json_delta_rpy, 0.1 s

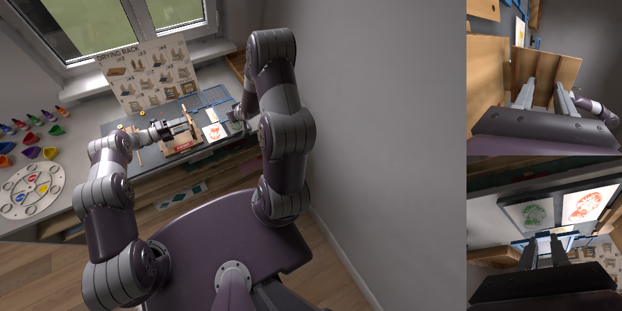R 506 -271 103, 57 0 -82, -1 100 0, 27. L 551 -54 122, -1 -100 0, 0 0 100, 39. Base. Camera 1 -28 781, 42 -20 -89, -43 -90 0

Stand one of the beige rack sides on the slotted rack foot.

{"right": {"grip": 0.00}, "left": {"grip": 0.31}}
